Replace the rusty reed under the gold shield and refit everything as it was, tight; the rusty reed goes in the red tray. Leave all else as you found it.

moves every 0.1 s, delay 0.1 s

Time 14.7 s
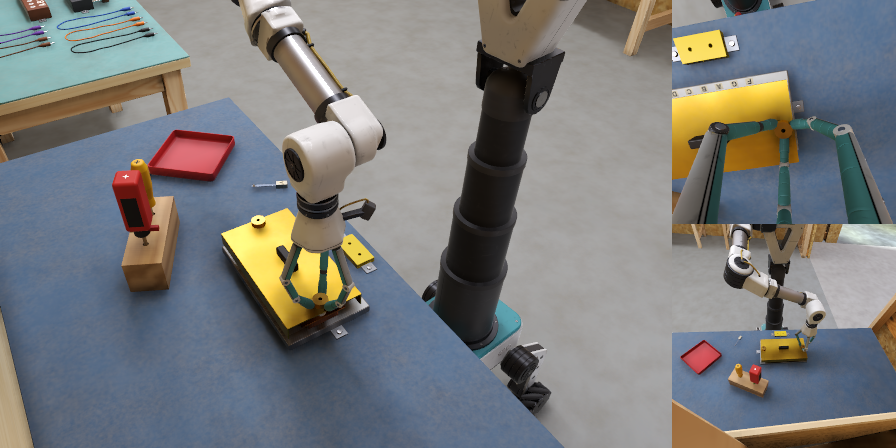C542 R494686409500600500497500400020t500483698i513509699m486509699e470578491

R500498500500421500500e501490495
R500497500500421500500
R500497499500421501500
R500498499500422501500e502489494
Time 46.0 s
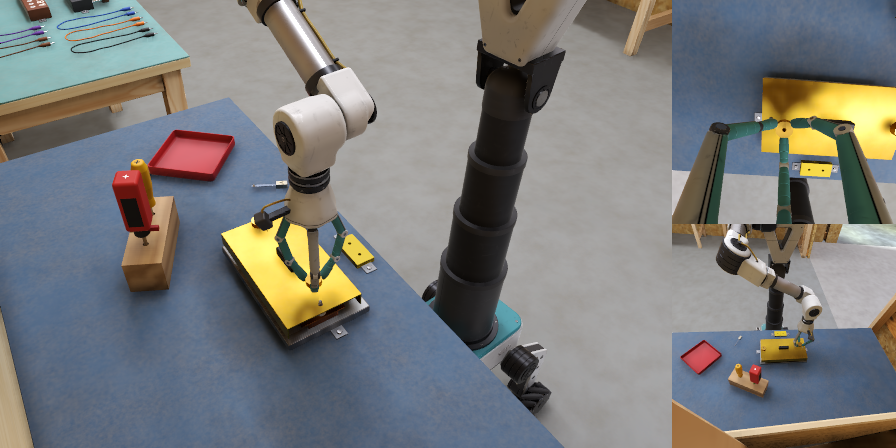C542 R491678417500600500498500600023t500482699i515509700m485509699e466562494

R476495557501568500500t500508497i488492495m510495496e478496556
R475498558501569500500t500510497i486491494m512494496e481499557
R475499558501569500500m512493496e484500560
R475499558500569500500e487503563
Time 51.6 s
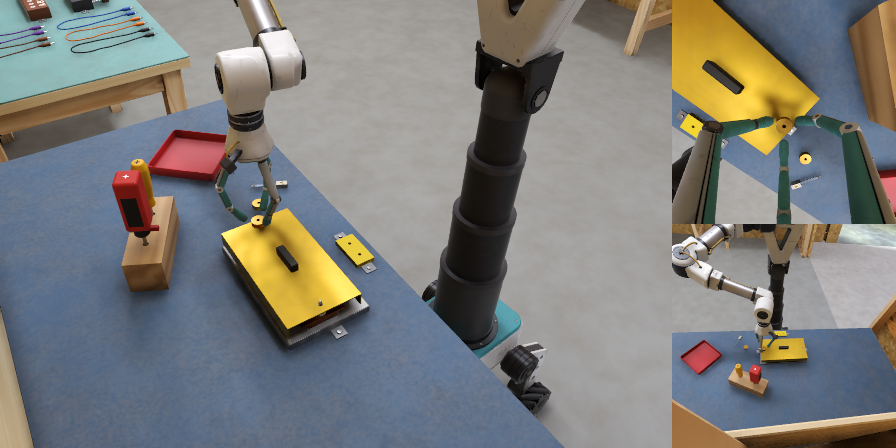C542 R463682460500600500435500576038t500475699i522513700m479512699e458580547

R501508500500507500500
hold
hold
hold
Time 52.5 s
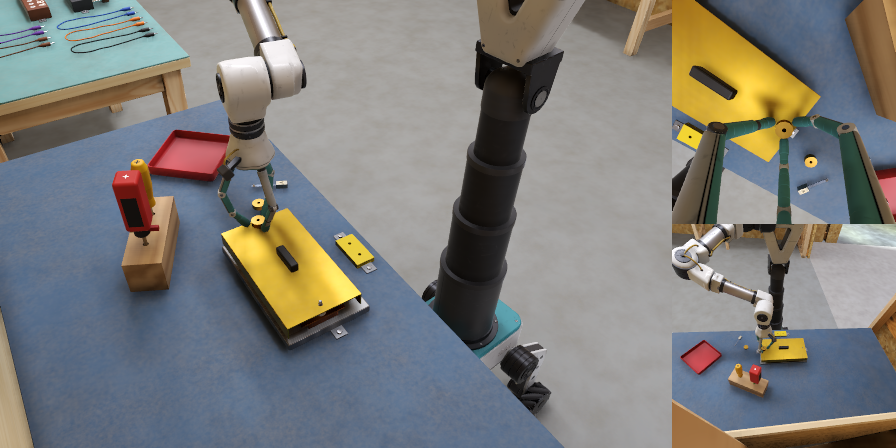C542 R463686460500600500439500579030t500479700i518510700m482511700e459583546

R501499500500491500500i495498500m505497500
R501499500500487500500t500505500i499500500m501499500e499495500
R501499500500470501500t500510496i488492495m513493494
R501499500500449501500t500519492i476485489m526486488
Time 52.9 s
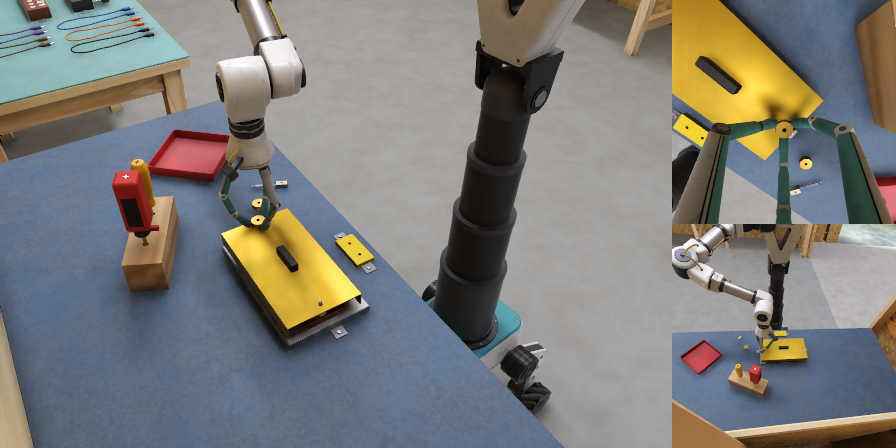C542 R464685460500600500430500571024t500483700i516510700m484509700e459582546

R501499500500432501500t500527488i466479483m536481482e497487497
R501498500500425500500i467479483m536483483
R501498500500422500500t500525490i468478483m536484483
R501498499500422500500m536485483e498488496
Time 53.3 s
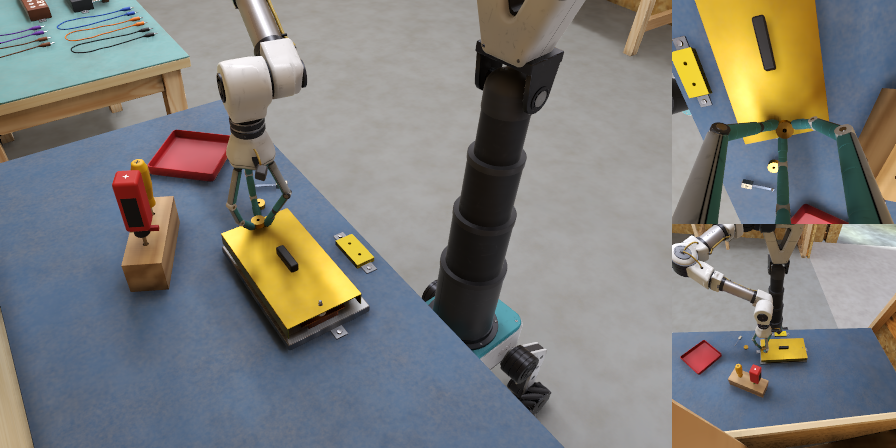C542 R464686460500600500400500497020t500485698i514510699m485506699e458578545

R501498499500422500500i468477483
R501498499500422500500e498486494
R501498499500421500500
R501498499500421500500e498486493
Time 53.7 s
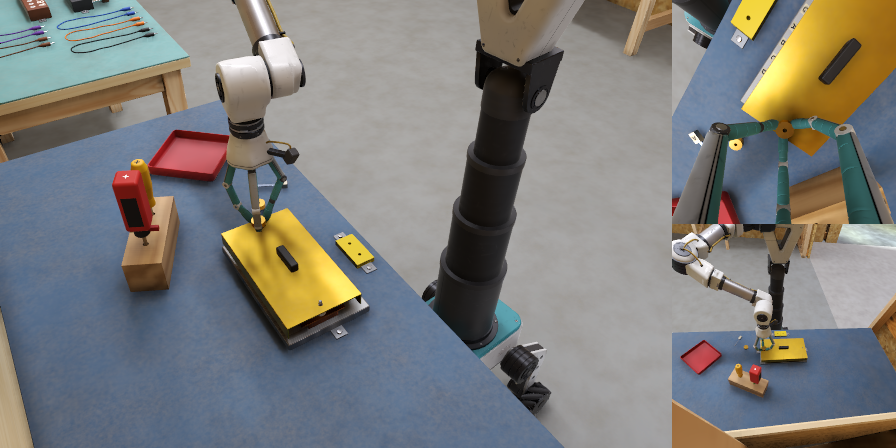C542 R463686460500600500429500430020t500485698i514509699m485507699e457575544

R502498499500421500500m536486483
R502498499500422500500
R502498499500422500500e499488493
R503498499500421500500
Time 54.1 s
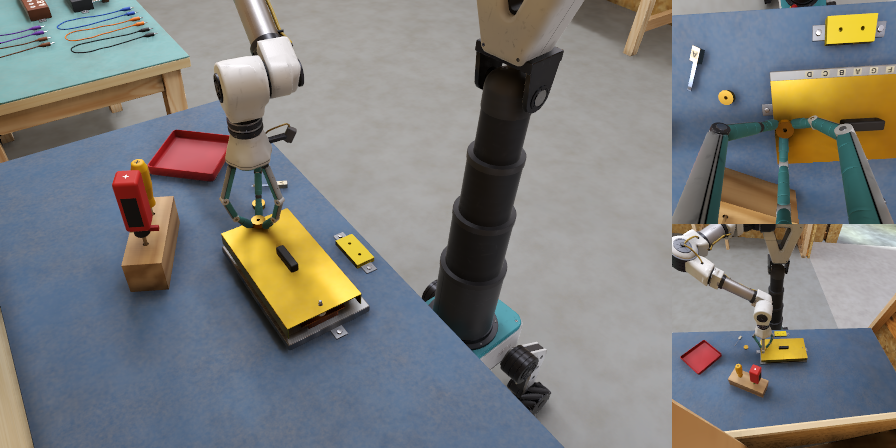C542 R463686460501600500518500402020t500485698i515509699m486508699e456570541

R503498499500421500500
R503498499500421501500e499488491
R503498500500421501500
R503498500500421501500
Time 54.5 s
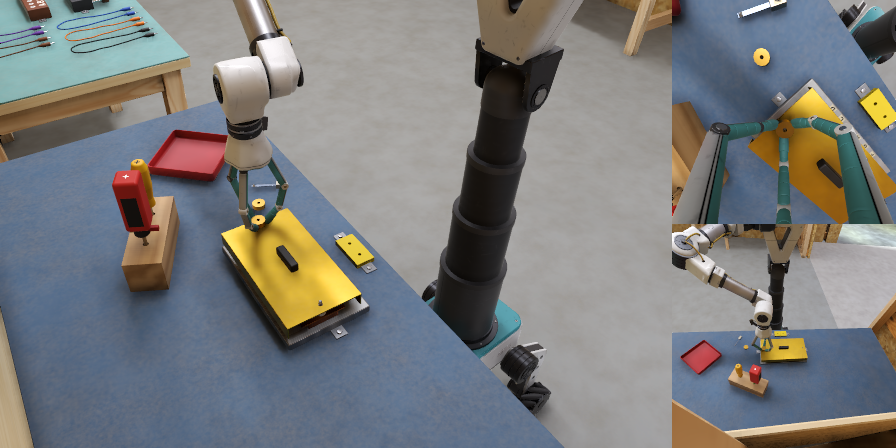C542 R463686460500600500587500451020t500485698i515509699m486508699e456566538

R503498500501421500500e500496497
R503498501501422500500m536486483
R503498501500422500500
R503498501500422500500e500498501
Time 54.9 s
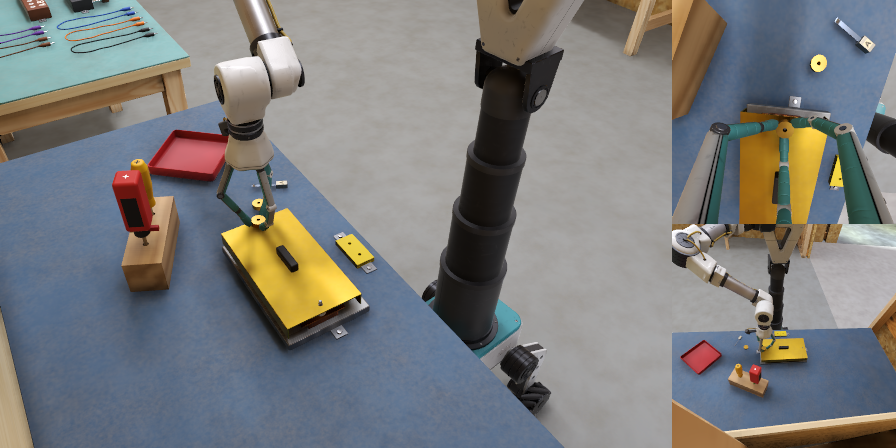C542 R463686459500600501597500524020t500485698i515509699m486508699e456565537

R502498502500421500500e500505506
R502498502500421501500
R501498502500421501500
R501498502500426500500
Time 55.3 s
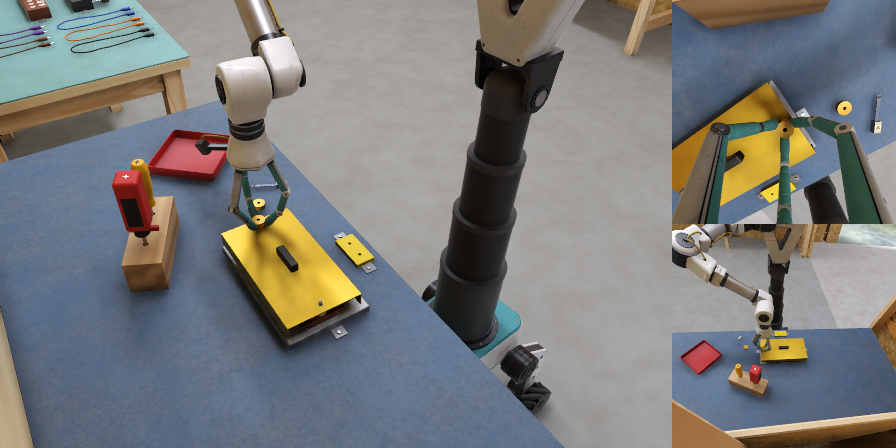C542 R464686459500600500544500590020t500485698i516508699m487509699e456565537

R500498501500446500500i465480483m534485484
R500498501500469500500
Re500496499
hold
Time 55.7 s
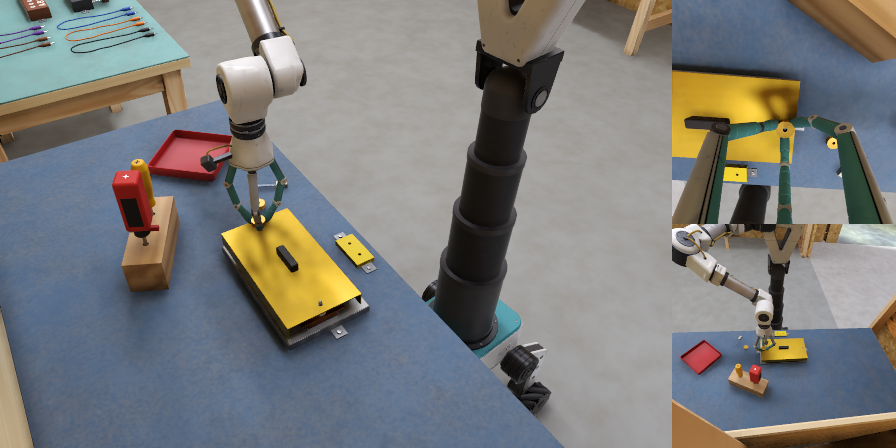C542 R464686459500600500488500599020t500485698i516508699m487509699e456564537

hold
hold
R500498501500506500500t500512496i481490493m518492493
R500498501500514500500t500499500i500500501m500500501
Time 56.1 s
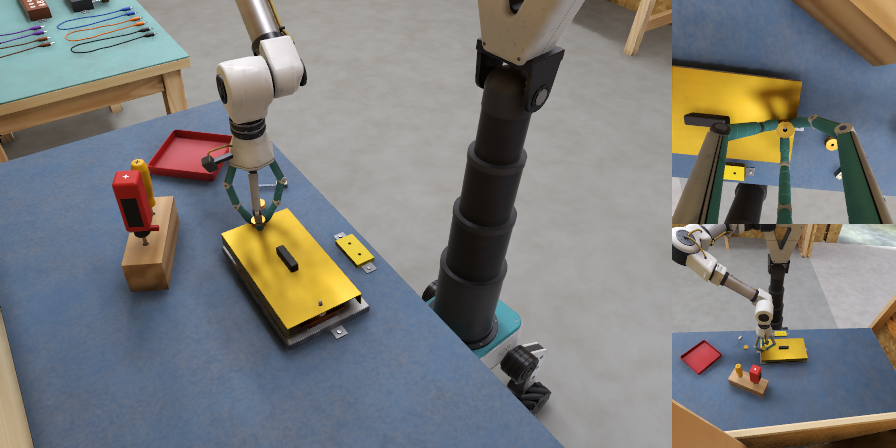C542 R464686460500600500486500599020t500485698i516508699m487509699e456563536

R500498501500534500500i501500500m499500500
R500498500500554501500t500499500i501501500m499501500
R500499500500570501500t500499499i501502499m499501499e500510506
R501499500500576500500t500499499i502502499m498501499
